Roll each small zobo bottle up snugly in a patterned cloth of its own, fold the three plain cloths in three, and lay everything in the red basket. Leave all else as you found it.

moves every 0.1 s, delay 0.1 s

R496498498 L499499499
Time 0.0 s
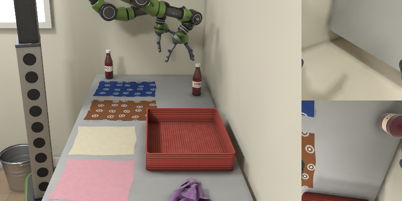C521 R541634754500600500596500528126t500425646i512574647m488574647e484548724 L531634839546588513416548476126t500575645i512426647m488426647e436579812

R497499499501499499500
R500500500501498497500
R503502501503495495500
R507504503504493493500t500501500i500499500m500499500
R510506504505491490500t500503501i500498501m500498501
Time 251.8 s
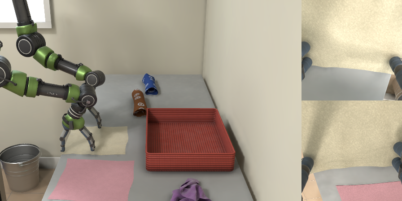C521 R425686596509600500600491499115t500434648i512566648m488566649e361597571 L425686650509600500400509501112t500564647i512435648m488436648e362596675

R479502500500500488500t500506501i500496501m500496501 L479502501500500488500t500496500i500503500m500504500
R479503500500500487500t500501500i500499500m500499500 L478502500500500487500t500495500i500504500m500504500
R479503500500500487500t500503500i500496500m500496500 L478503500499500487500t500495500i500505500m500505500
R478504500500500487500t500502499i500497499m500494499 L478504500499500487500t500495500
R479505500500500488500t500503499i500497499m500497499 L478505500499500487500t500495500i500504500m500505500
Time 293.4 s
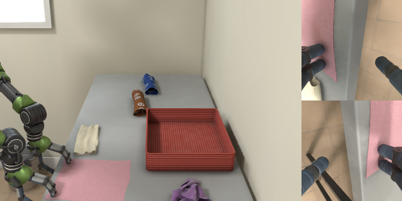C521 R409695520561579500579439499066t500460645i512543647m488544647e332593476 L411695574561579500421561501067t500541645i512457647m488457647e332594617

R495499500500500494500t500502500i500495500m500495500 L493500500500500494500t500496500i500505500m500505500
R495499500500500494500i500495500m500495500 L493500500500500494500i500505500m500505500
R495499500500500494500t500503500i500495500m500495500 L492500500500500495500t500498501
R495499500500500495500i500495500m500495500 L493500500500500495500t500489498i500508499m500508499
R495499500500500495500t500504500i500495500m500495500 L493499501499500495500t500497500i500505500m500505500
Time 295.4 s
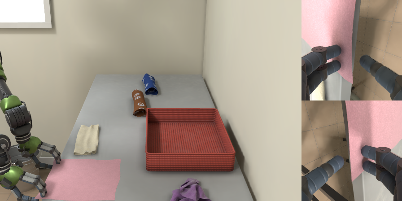C521 R406693520574567499567426499022t500481645i512520647m488521647e332591467 L406693574574567499433574501023t500519646i512478647m488479647e330591627

R502496500t500505500i500494500m500494500 L502496500t500495500i500507500m500506500
R502495500t500504500i500494500m500494500 L502496500i500507499m500506499
R503495500t500505500i500494500m500493500 L502495500t500494500i500508499m500506500
R503495500t500506500i500494500m500493500 L503495500t500494500i500507499m500506500
R503495500i500494499m500493499 L503495499t500494500i500506500m500505500
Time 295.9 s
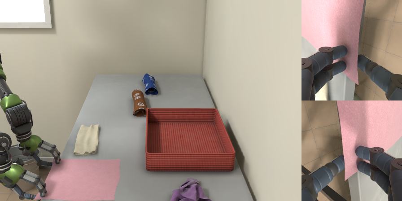C521 R407691520574567499567426499008t500488646i512513647m488513647e331591467 L406691574574567499433574501008t500512646i512487647m488487647e330591627

R502496500t500506499i500494499m500493499 L502496500t500494500i500506500m500506500
R501497500t500506500i500494500m500494500 L501497500t500494500i500506500m500506500
R500498500i500495500m500494500 L500498500t500494499i500507499m500506499
Ri500494499m500493499 L500498500i500508499m500507499
Rt500508496i500493497m500492497 Lt500491496i500508497m500507497
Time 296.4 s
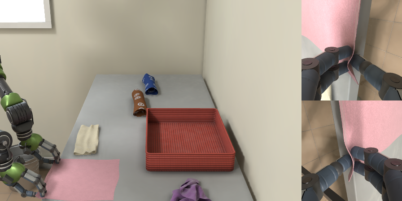C521 R407690520574567499567426499000t500493647i512507648m488507648e330591467 L407690574574567499433574501000t500506647i512492648m488493648e329591627

Rt500519490i500484493m500484492 Lt500490496i500508496m500507497
Rt500528482i500477488m500476487 Lt500489495i500509495m500508496
Rt500529481i500476487m500475486 Lt500488494m500509496
Lt500488494i500510496
Ri500477487 Lt500487494i500511496m500510496
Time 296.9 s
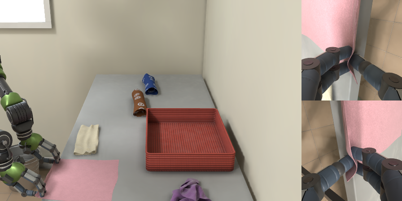C521 R407689520574567500567426499000t500496645i512504647m488505647e330591467 L407689574574567499433574501000t500505647i512493648m488494648e329591627

R499500499 Li500512495m500511495
Lt500486493
Lt500485492i500513494m500512494
Lt500484492i500514494
Lm500513494
Lt500483491i500515493m500514494
R499500499 L499500501t500482491
R498495499500500501500 L498495501t500481490i500516492m500515493
R497489498 L497489500500500501500t500481489i500517492
R496481498500500502500 L496482500500500502500t500480489m500516492
R495475498500500502500 L495475500t500479488i500518491
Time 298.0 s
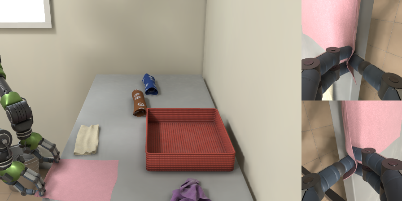C521 R407688520574567500567426499000t500497645i512504647m488504647e330591466 L407688574574567499433574501000t500504646i512493648m488494647e329591628

R495471499500500503500 L495471500500500503500m500517492
R496469499500500503500 L496469500501500503500t500478487i500519491m500518491
R497468499500500504500 L497468501501500504500t500477487
R498468499500500504500 L498468501500500504500t500477486i500520490m500519490
R499468499500500504500 L498468501500500504500t500476486
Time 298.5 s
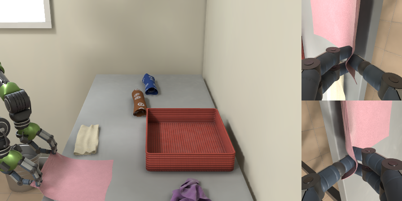C521 R405677520571570500570429499000t500497645i512504647m488503647e326588463 L405677574571570499430571501000t500503646i512494648m488495647e325589631

R499468499500500504500 L499468501500500504500t500476485i500521489m500520490
R499468499500500504500 L499468501500500505500t500475484i500522489m500520489
R499469499500500505500 L500469501501500505500t500474484m500521489
R500472499500500505500 L500472501501499505500t500474483i500523488m500522488
R500477499500500504500 L500477500t500473483
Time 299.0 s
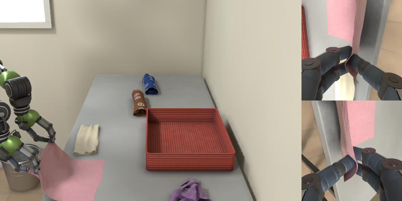C521 R405665520567574500574433499000t500497645i512504647m488503647e322587462 L405665574567574499426567501000t500503646i512494647m488495647e322587632

R500485499 L500485501500500502500t500473482i500524487
L500493501500500501500t500472481m500523487
R500497499
hold
hold
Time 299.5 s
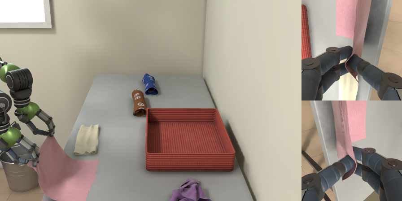C521 R405659520564577500577436499000t500497645i512504647m488503647e321587463 L405659574564577499423564501000t500503645i512494647m488495647e321587631

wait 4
Rt500526483
hold
R500501499 L499501501
R498504499 L498503501
R497507499 L497507501
R494512499 L495512501500500501500
R493516499500500501500 L494517501
R492521499500500503500 L494522501500500502500
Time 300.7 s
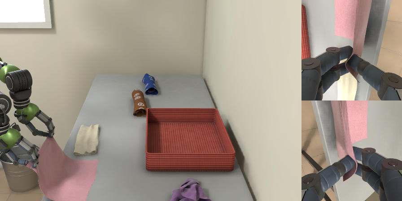C521 R404661520564577500577436499000t500497644i512504647m488503647e321586462 L404660574564577499423564501000t500503645i512494647m488495647e321587631

R493524499500500504500 L495525501500500504500
R496524500500500506500 L498524501501500506500
R500522499500500508500 L502521501501500508500
R504517499500500510500 L506517501501500510500
R507513499500500510500 L508513501500500511500
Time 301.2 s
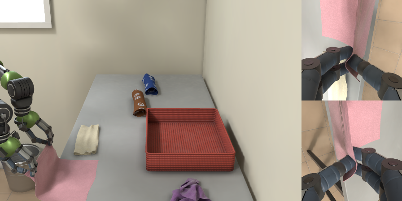C521 R402668520561579500579439499000t500497644i512504647m488503647e322588464 L403668574561580499421561501000t500503645i512494647m488495647e322588629

R508510499500500511500 L510510501500500511500
R509508499500500510500 L510509501500500511500
R509508499500500511500 L511508500500500510500
R510508499500500511500 L511508501500499510500t500473482
R510509499500500511500 L511508501501499510500
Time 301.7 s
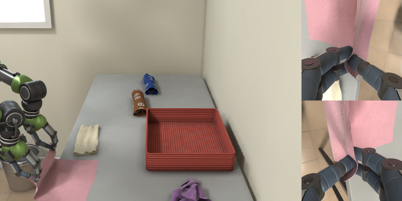C521 R405674520548588500588452499000t500497644i512504647m488503647e325591474 L406674574548588499412548501000t500502645i512494647m488495647e326592619

R510509499500500511500 L512509501501500511500
R511509499500500510500 L512509500501500511500
R512508499500500510500 L512509501500500511500
R512508499500500510500 L512508501500500510500
R512508499499500511500 L513508501500500510500
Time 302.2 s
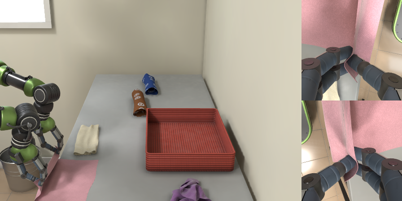C521 R408677520536593501593464499000t500497644i512504647m488503647e332594482 L410677574536593500407536501000t500502645i512494647m488495647e334595612

R512509499499500511500 L513508500501500510500
R512509499500500511500 L513509501501500511500
R512509499500500511500 L512509501501500511500
R511509499500500511500 L512509501500500511500
R510510499500500510500 L511510501500500510500
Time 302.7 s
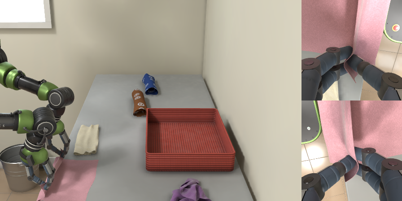C521 R413681520521598500598479500000t500498644i512504647m488503647e343596488 L415681574521598500402521501000t500502645i512494647m488495647e345597605

R510510499500501510500 L511510501500500510500
R509510499500500509500 L510510501501500509500
R508508499500500508500 L508508500501500508500
R505507499500500506500 L506506501501500506500
R504505499500500505500t500524485i500478488m500479488 L504504501500500505500t500474483i500523487m500522487
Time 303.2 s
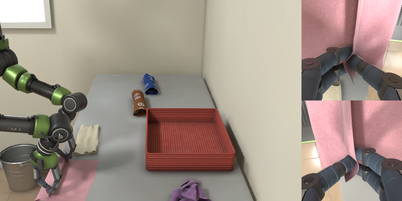C521 R417685520508600501600492499000t500498644i512504647m488503647e354597493 L419685573508600500400508501000t500502645i512494647m488495647e357597601

R503503499t500515491i500486492m500487492 L504503501t500484490i500515492m500514492
R504501499t500501498i500498497m500499497 L505502501t500499497i500504497m500503497
R505500499t500489501i500508499m500509499 L505501501t500512500i500494499m500493499
R505500499t500491502i500505500m500506500 L505500501t500509501i500496500m500496500
R505500499t500485502i500510500m500512500 L505500500t500514502i500490500m500489500
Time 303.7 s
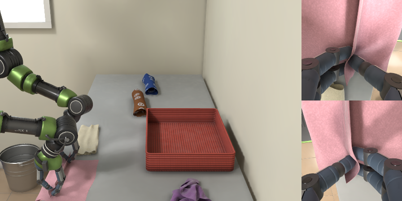C521 R419686520503600501600497500000t500497643i512506647m488505646e359597494 L421686574503600500400503501000t500504644i512494647m488494646e361596599

R506500500t500492501i500506500m500507500 L506499500t500508501i500493500m500493500
R506500500t500493500i500507500m500508500 L506500500t500507500i500493500m500492500
R506499500t500496500i500505500 L506500500t500504500i500495500
R506499500t500496500i500505500m500505500 L506500500t500504500i500495500m500495500
R505500500t500495500i500506500m500505500 L506499500t500505500i500494500m500494500
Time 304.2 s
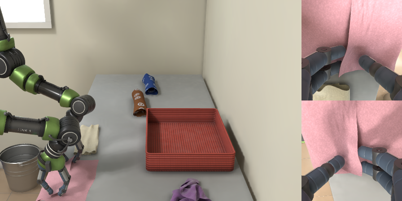C521 R421687520503600501600497499019t500481645i512517646m488517646e361597495 L424687574503600500400503501019t500519645i512483646m488483646e364596598

R506500500t500496500m500505500 L506499500
R506500500t500495500i500505500m500505500 L506499500t500505500i500495500m500495500
R507499500t500496500i500504500m500504500 L506500500t500504500i500496500m500496500
R506499500t500495500i500505500m500505500 L506500500t500506500i500494500m500495500
R506499500t500496500i500504500 L506500500t500504500i500496500
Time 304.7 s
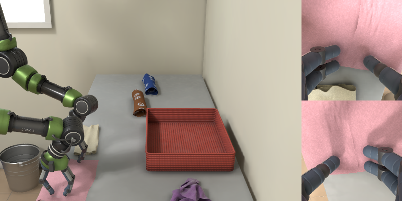C521 R424687520503600501600497500031t500475646i512523646m488524646e364596496 L426686574503600500400503501031t500525645i512476646m488476646e366596598

R506500500t500495500i500505500m500505500 L507499499t500505500i500495500m500495500
R507500500i500504500m500504500 L507499499
R507499500t500495500i500505500m500505500 L507499499t500505500i500495500m500495500
R507499500i500504500m500504500 L507499500m500496500
R507499499t500495500i500505500m500505500 L507500500t500505500i500495500m500495500
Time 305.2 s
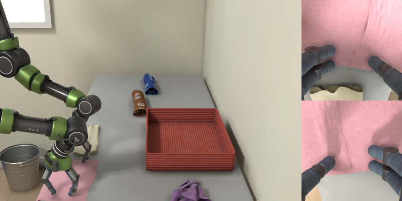C521 R427687520503600501600497500045t500468646i512530647m488531646e367596496 L429687574503600500400503501045t500532645i512469647m488469646e370595597

R507500499t500496500i500504500m500504500 L507500500i500496500m500496500
R507500500 L506499500
L504499500
hold
hold
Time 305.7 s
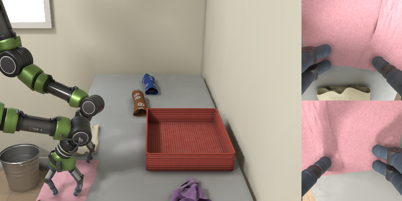C521 R430687520503600500600497499055t500463646i512535647m488535646e370595497 L432686574503600500400503501055t500537645i512465647m488465646e372594596

R499499500
hold
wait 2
R497493500 L497493500
R493487500500500499500t500499500i500502500m500502500 L493488500500500499500t500502500i500498500m500498500
R482484500500500496500 L481484500500500497500
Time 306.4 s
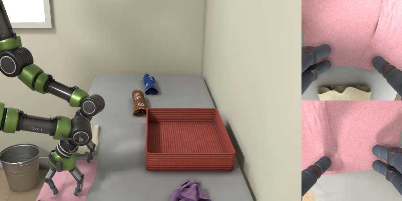C521 R430686520503600501600497499055t500463646i512535647m488535646e370595497 L432686574503600500400503501055t500537645i512464646m488464646e372594596

R471485500500500493500t500498500i500502500m500502500 L469485500500500493500t500502500i500498500
R463488500499500489500 L461488501500500489500
R462491501500500487500t500498500i500502500m500502500 L459491501500500486500t500502500i500498500m500498500
R465494501500500485500 L461494501500500485500
R469496500500500484500t500498500i500502500m500502500 L465496501500500485500t500502500i500498500m500498500
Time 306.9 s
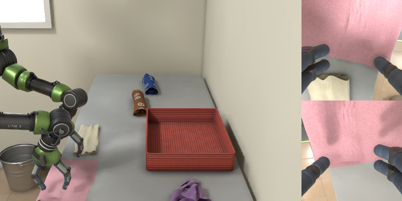C521 R419681520515599500599485500060t500461646i512538647m488538646e353597492 L420681574515599500401515501060t500539645i512462646m488462646e355597601

R474499500500500484500 L471499501500500484500
R477501500500500484500t500498500i500502500m500502500 L475501501499500484500m500498500
R479504500500500484500 L477504500499500484500t500501500i500499500
R480506500500500484500i500502500 L479507500499500484500t500502500i500498500
R482510500500500484500t500499500 L480510500499500484500
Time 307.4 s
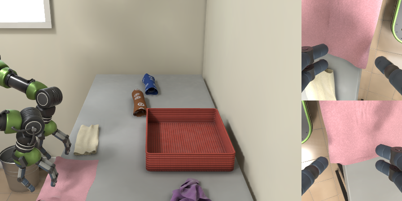C521 R410681520537593500593463500064t500459646i512540646m488540646e335595483 L410681574536593500407536501063t500541645i512461646m488460646e335595611

R484514500500500484500t500498500m500502500 L483513501499500484500i500498500m500498500
R487518500501500484500i500501500 L485517501499500484500t500501500
R489520500501500485500i500501500 L489520501500500485500t500501500
R492519500501500487500 L492519500500500487500
R496515500500500490500i500501500 L495516500500500490500
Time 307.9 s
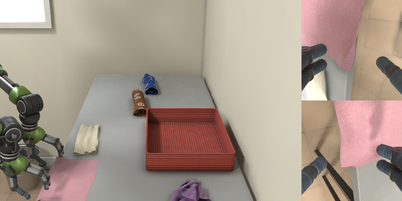C521 R404687520556583500583444499067t500457646i512541646m488542646e328592473 L404687574556583500417556501067t500543645i512459646m488459646e328592621

R498510500500500494500 L497510500
R499505500 L498505500499501497500
hold
hold
L500500500500500500500
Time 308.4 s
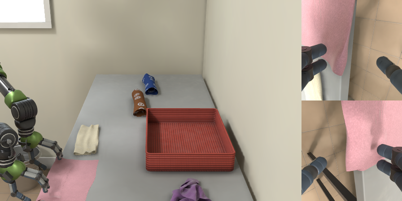C521 R404690520561579500579439499067t500457646i512542646m488542646e329591470 L404690574561579499421561501067t500543645i512459646m488458646e328592624

hold
R499501500500500499500 L500501500500500499500
R498504500500500498500 L499504501500500498500
R497507500500500497500t500503500i500498500m500498500 L499507501500500497500t500499500i500501500m500501500
R496508500500500496500t500506499i500495500m500495500 L499509501500500496500
R497508500500500495500t500502500i500498500m500498500 L499509500500500496500t500498500i500502500m500502500
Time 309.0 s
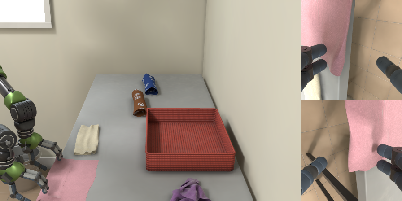C521 R403692520563578500578437499066t500458646i512541646m488541646e329591470 L403692574563578499422563501067t500543645i512459646m488459646e328591624

R497508500500500495500 L499509500500500495500t500493500i500505500m500505500
R498508500500500495500t500501500i500499500m500499500 L500508500500500495500t500498500i500501500m500502500
R500507500500500495500t500501500 L500507500500500495500t500491499i500507500m500507500
R501506500500500496500t500502500i500498500m500498500 L502505500500500495500t500499500i500502500m500502500
R503504500500500496500t500509499i500493500m500493500 L502504500500500496500t500495500i500504500m500504500
